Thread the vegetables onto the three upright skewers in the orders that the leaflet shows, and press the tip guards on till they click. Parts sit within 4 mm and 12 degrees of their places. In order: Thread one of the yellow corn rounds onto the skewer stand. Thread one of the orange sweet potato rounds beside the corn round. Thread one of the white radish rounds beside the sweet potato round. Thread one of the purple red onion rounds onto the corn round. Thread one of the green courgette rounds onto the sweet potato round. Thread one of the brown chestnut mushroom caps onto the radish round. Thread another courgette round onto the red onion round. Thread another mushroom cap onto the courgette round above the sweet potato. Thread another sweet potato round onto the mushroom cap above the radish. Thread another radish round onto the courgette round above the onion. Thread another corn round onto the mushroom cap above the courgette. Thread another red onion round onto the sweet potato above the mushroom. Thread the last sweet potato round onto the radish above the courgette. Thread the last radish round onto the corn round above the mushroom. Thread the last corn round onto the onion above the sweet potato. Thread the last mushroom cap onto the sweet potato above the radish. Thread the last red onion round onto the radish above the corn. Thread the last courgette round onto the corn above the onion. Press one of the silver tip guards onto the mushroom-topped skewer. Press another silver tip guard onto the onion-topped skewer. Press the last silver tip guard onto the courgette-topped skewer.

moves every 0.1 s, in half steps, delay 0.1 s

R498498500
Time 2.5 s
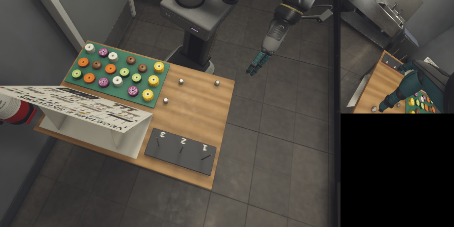C570 R571610335500600500440500420081t513490603i518589604m503590605e576573435

B503502505
B509508519
B518517537
B526525553
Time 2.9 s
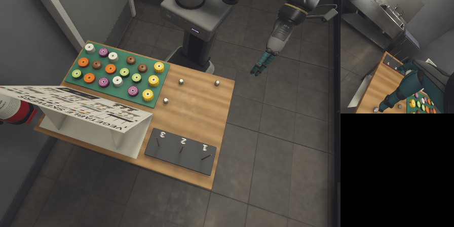C570 R576610333500600500443500418081t513490603i518589604m503590605e576573434

B531530564
B532532568
B530531565
B526527556
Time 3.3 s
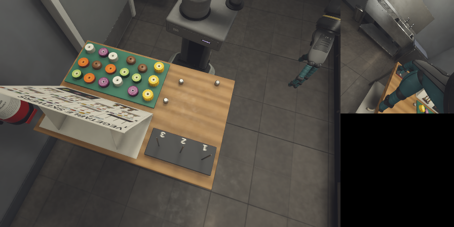C570 R603610325500600500459500409081t513490603i518589604m503590605e585574425

B520520542
B512511524
R494498503
hold
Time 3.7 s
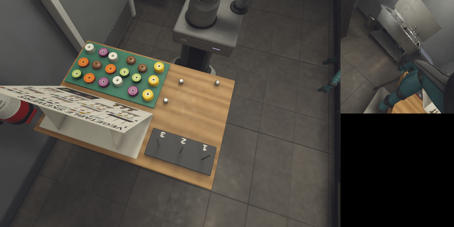C570 R619610322500600500468500405081t513490603i518589604m503590605e592573420

hold
hold
hold
hold
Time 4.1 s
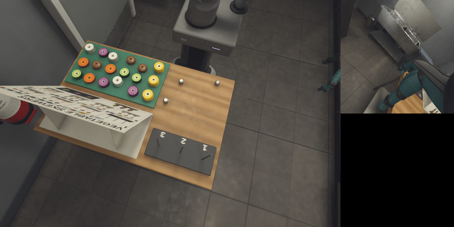C570 R619610323500600500468500405081t513490603i518589604m503590605e592573420

hold
R498504500
R498516498e500518500
R498534498e500536500
R496552498e500550500
R498558500e502554502
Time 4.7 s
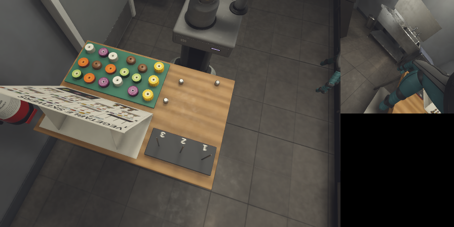C570 R619613323500600500468500405081t513490603i518589604m503590605e592576420

R498558500e502552502
R498550500e500550500
R496548498e500550500
R496548498e500550500
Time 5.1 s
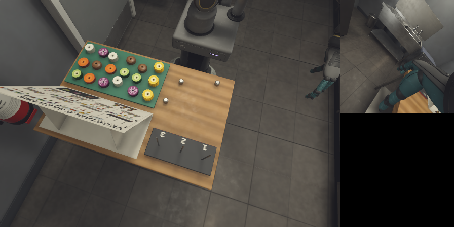C570 R619623323500600500468500405081t513490603i518589604m503590605e592585420

R496546498e500550500
R498536500e498546496
Re498530496
hold
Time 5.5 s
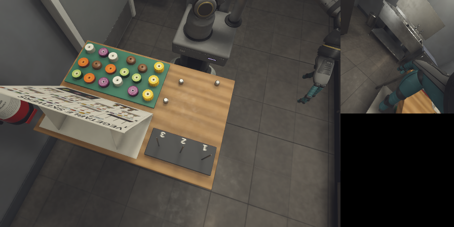C570 R618632323500600500468500405081t513490603i518589604m503590605e592594420

hold
hold
hold
hold
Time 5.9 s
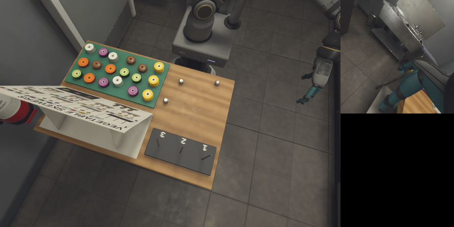C570 R618632323500600500468500405081t513490603i518589604m503590605e592596420

hold
Re489486495
Re477472490
Re467464487
Re466464483
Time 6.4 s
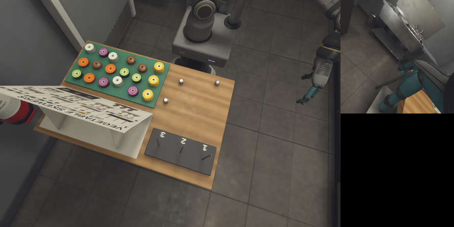C570 R618633323500600500468500405081t513490603i518589604m503590605e590594419

R490498499t500504501i500496501m500496500e463464490
R468494505500496496500t500510501i500490501m500490500
R439492510499492492500t500511501i500488501m500488500
R407486517499486488500t500506500i500495500m500489500
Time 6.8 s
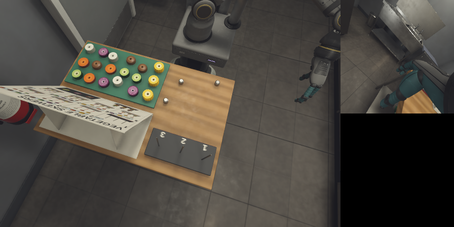C570 R617632323500600500468500405078t513494604i518584605m503585605e584587417

R387486519499484486500t500504500i500496500m500495500
R381486519499482486500i500499500m500499500
R385488519501484486500t500515500i500490500m500496500e382450527
R393494518501484488500t500502500i500498500m500499500e409470531
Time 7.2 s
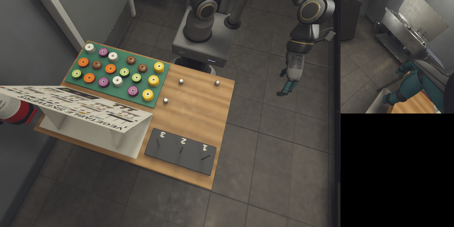C570 R597629327510600498479501402061t513502605i518576606m503576605e567575425

R397498518501486488500t501514500i500492500m500494500e448488539
R395494516501486488500t500495500i500503500m500501500e472496545
R383490515499486486500
R371490516498484484500
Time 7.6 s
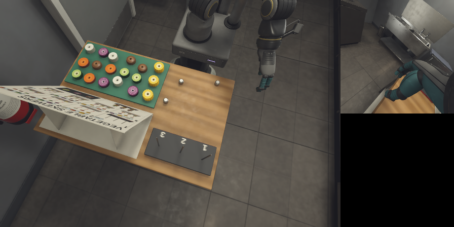C570 R579629330518598500489502401050t513509605i518571606m503573605e554571431

R365494515498482484500
R361498513500480484500
R360504509500480484500
R360510507498480484500
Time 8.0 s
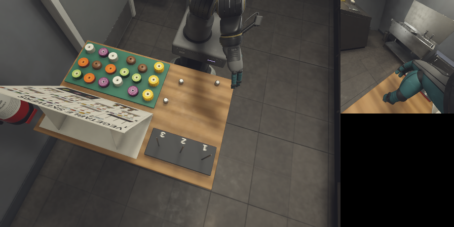C570 R558628333527596501499502400058t513504605i518574606m503575605e549570436

R362514505498480484500
R363518501499482486500
R365526497499486490500
R367532495499492494500
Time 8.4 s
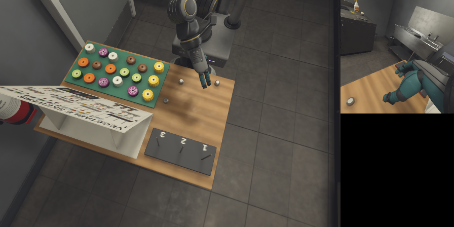C570 R531630334537593505512500401058t513504605i518574606m503575605e541569428

R371538492
R372544490
R376550490
R377554492
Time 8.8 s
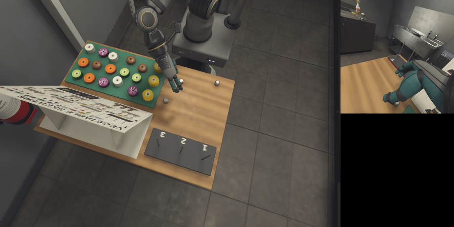C570 R511636333539592506515500401058t513504605i518574606m503575605e531571416

R379558494
R385560497
R400560500
R418554500e439540472
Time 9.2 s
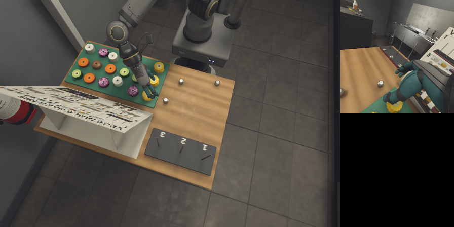C570 R489646332539592506515500401058t513504605i518574606m503575605e518577404

R442540500
R462526500
R482512502
hold
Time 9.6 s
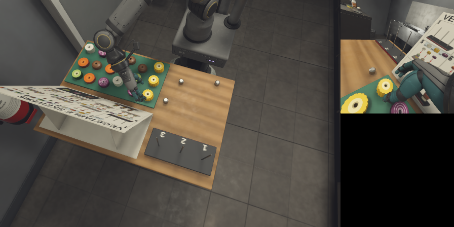C570 R476655333539592506515500401058t513504605i518574606m503575605e509583400

hold
hold
R510512499
R518524500
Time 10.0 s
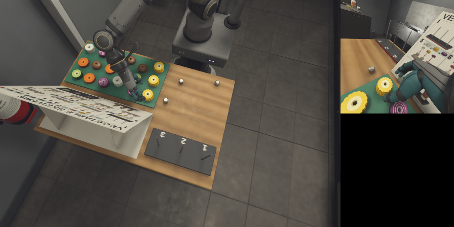C570 R476655333539592505514500401058t513504605i518574606m503575605e509584400

R522538502
R516542502t500501500i500499500m500497500
R508540501t500503500i500497500m500495500
R502534500m500495500
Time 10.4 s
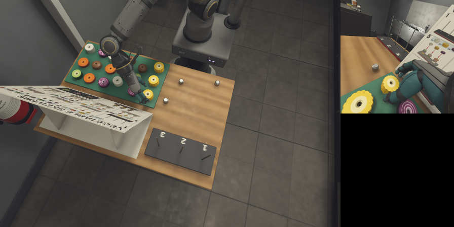C570 R479662333539592505514500401057t513504605i518574606m503573605e509584400

R500522500t500503500i500497500m500495500
Rt500503500i500496500m500495500
Rt500503500m500495500
Rt500503500i500496500m500495500
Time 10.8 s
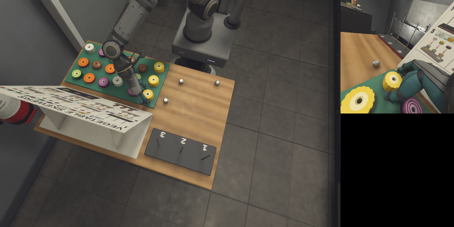C570 R480665333539592505514500401048t513508605i518569606m504567605e508585399

Rt500503500i500495500m500495500
R500498500t500504500i500495500m500495500
Ri500495500m500495500
Rt500502499i500498499m500499499
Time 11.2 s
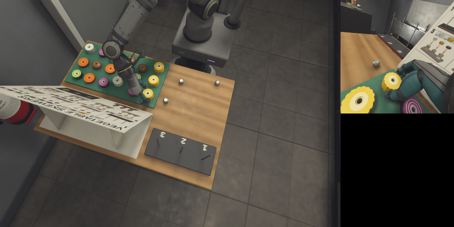C570 R480665333539592505514500401041t513510605i518565606m504562606e508585399

Rt500508499i500495499m500498499
R500496500t501514498i500493498m500497498
R502478500t501514498i500492499m500496499
R504454498t501515498i500490499m500495499
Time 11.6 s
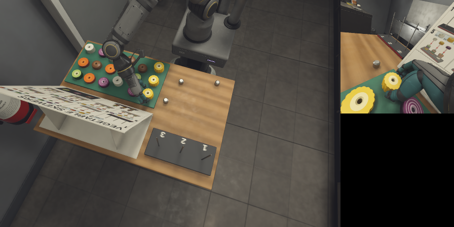C570 R480665333539592506514500401039t513511604i518564605m503561605e508585399

R513422485
R525404469i499490498m500494499
R541396450m500495499
R552402437
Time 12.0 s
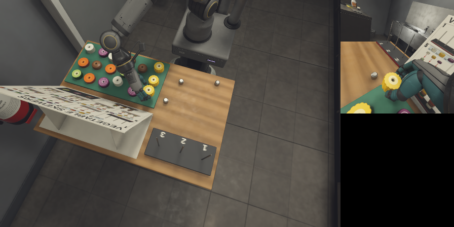C570 R483651330538592505514500401037t513512604i518563605m503560605e512582401

R557412428
R559422426500502500500
R556434430500514500500
R552446437500526500500
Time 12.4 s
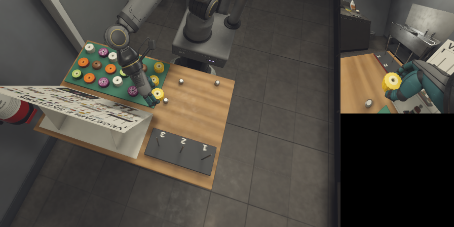C570 R493636317538592506514500401037t513512604i517563605m503560605e517580400

R549456441498538498500
R549464441498542498500
R551470441498544500500
R552474439500544500500
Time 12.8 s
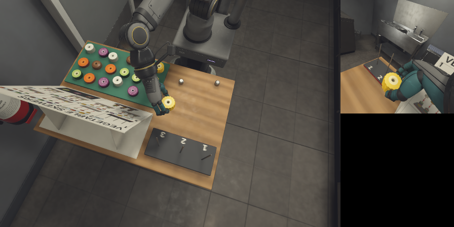C570 R502628306539592497491500400037t513512604i517563605m503560605e523578400

R552478439500546500500
R552480437500546500500
R552484437500546500500
R554488437500544500500
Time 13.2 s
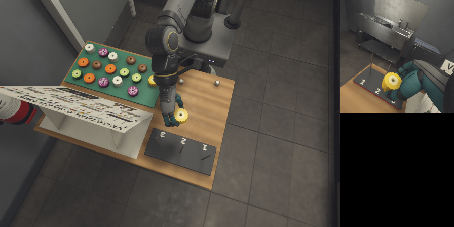C570 R510625296537592488467501406037t513512604i517563605m503560605e529577399

R554492437498544500500
R554494435498546500500
R554496435498546500500
R554498435500544500500
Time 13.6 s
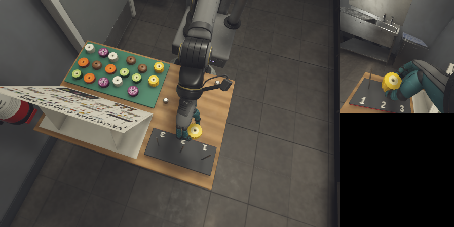C570 R521623282531592477440501420037t513512604i517563605m503560605e536579393

R554500437500540500500
R549500441500532500500
R540502454498520500500
R527502467
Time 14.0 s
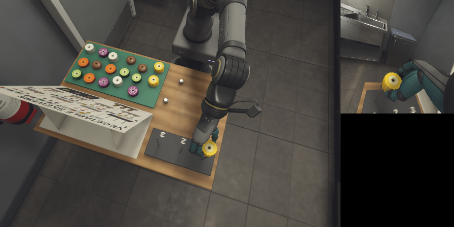C570 R530623270525592471423501436037t513512604i517563605m503560605e545587382

hold
R503500494
hold
hold
hold
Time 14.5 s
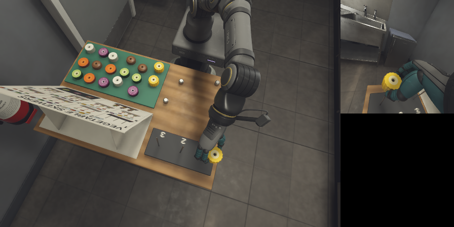C570 R533623267524592469422500438037t513512604i517563605m503560605e546592378

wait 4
R496506504
R495514507
R495522507
R496524504
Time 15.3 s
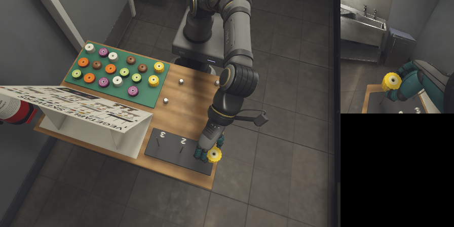C570 R532625268525592469422500438037t513512604i517563605m503560605e546591378

R498528502
R498534500
R498550500
R498568500
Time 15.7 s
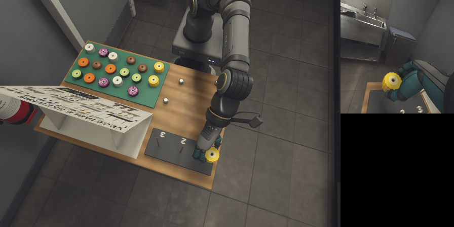C570 R532630268525592469422500438037t513512604i517563605m503560605e547591379

R498584500
R498592500
R498594500
R496594502t499515498
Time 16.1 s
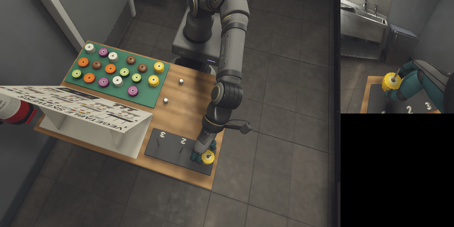C570 R532646268525592469422500438037t513511604i517563605m503560605e549592378

R498582502
R498566502
R498548500
R496534500t501511499i500493499m501496499
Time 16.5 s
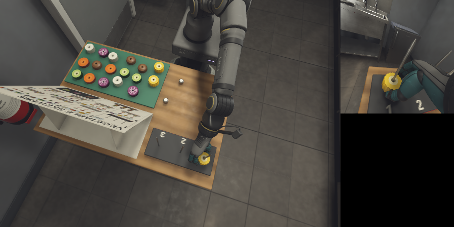C570 R532660268525592469422500438037t512511604i517563605m503560605e550595376

R496520500t500504500i500498500m500499500
Rt500499500i500501500m500501500
R498502502t500499500i500501500
Rt500499500i500502500m500502500
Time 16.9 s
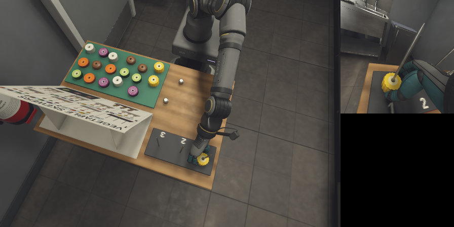C570 R532664268525592469422500438041t512509605i518564605m503561605e550597375

Rt500498500i500502500m500503500
Rt500495500i500506500m500507500
Rt500492500i500509500m500512500
Rt500496500
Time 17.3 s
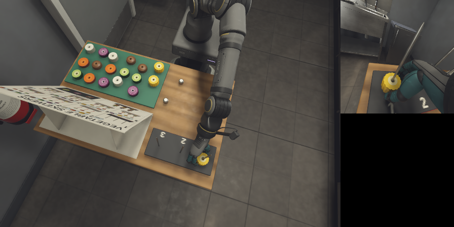C570 R532664268524592469422500438046t512507605i518567605m503564605e551597375

Rt501499500
R498494500
R498476502
R497452512t500501500
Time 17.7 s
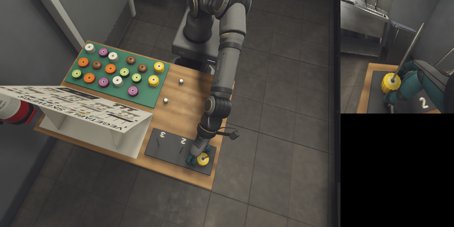C570 R532663268525592469422500438058t513503605i518574605m503574605e551597375

R506436546
R507430578t500499500i500502500m500501500
R489434599t500499500
R457442601i500501500m500501500
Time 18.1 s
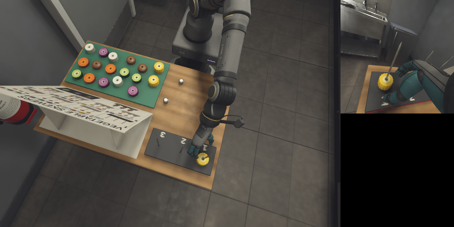C570 R533654275524592469422500438058t513504605i518574605m503574605e551589382

R424452590502502500500
R403458578
R390462567502502500500
R383466561502502500500
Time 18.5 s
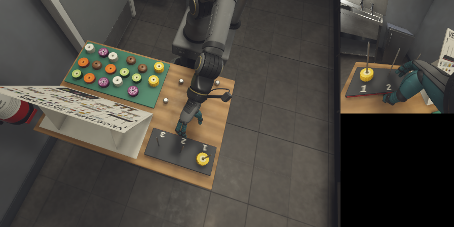C570 R520644293524592469421500438060t513503605i518576605m503575605e546577397

R381468558
R379472558502502500500
R381476562500502500500
R384480565500502500500
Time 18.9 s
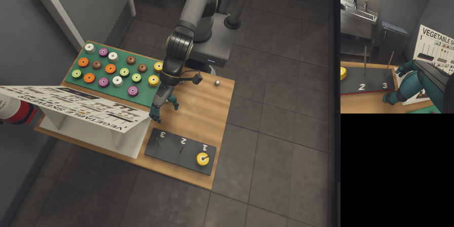C570 R502639302524592469421500439060t513503605i518576605m503575605e538573404

R388484573500502502500
R391492579
R398498586500502500500
R400504592500502500500
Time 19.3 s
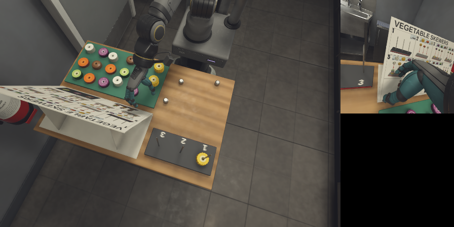C570 R479636317523592469420500440060t513503605i518576605m503575605e533572410

R407510597
R413516601502502500500
R420522604502502500500
R424528606
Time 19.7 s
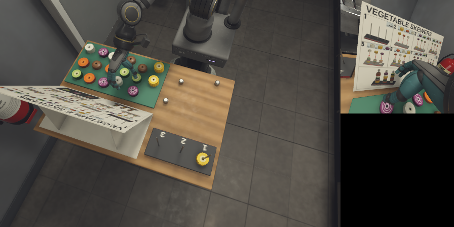C570 R465637332523592468419500441060t513503605i518576605m503575605e530571414

R426536606500502500500
R423542602
R421548598500502500500
R422552590502502502500
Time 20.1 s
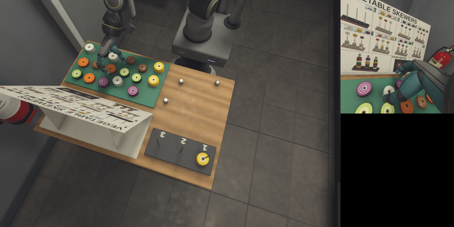C570 R449644354523592468418500442060t513503605i518576605m503575605e526572415

R429554577e449522475
R440550562
R456540542500502500500
R470528527
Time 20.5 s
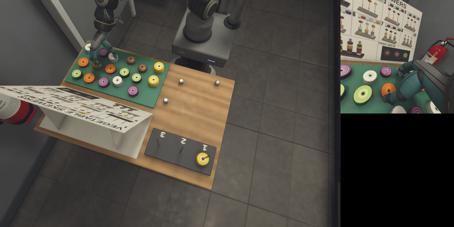C570 R437654368522592468418500443060t513503605i518576605m503575605e517575411

R487514511
R494506503
hold
hold
hold
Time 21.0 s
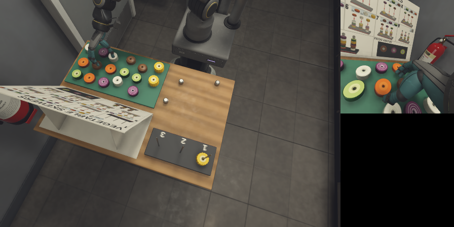C570 R435656370522592468417500444060t513503605i518576605m503575605e513577410

hold
hold
R502500498
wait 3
R505512491
R510524483
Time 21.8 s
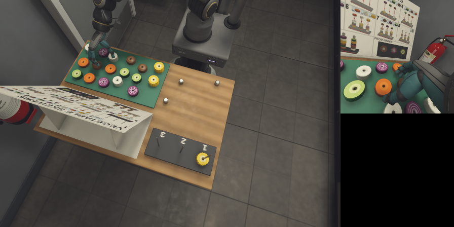C570 R435656370522592468417500444060t513503605i518576605m503575605e513577410

R514536479
R514540481t500502500i500498500m500497500
R509538487t500505500i500495500m500495500
R505532493m500495500
